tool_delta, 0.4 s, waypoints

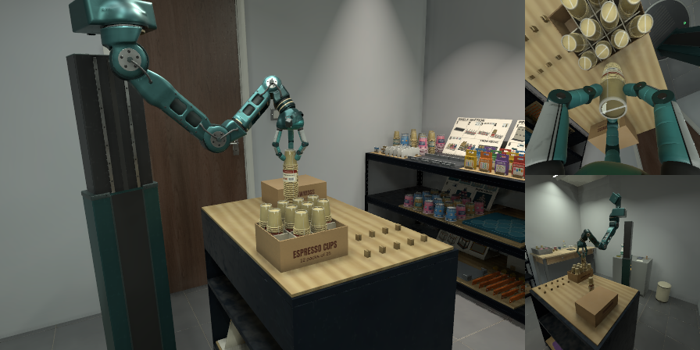R 85 218 1263, -2 100 0, -80 -2 59, 37, tips 0 -26 152, 23 13 152, -24 14 152. Base. Camera 534, -1 22 98, 100 5 0

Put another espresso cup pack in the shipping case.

R649425484502502500485t500511495i485491493m516491492 B500500500
